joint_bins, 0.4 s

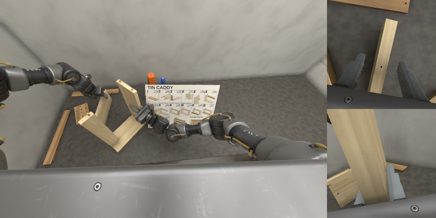R joints 43 6 -106 79 44 -14 -133, 511 164 183, 64 77 -1, 77 -64 -1, 18. L joints 85 42 -121 78 -41 -7 -54, 620 396 125, 30 -1 -95, -3 -100 0, 54. Torso joints 863. Base. Camera 118 -2 764, 53 -2 -85, -3 -100 0

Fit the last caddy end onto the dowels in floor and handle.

128 128 128 128 128 128 128 0 107 118 127 106 145 129 119 125 128 128 128 128
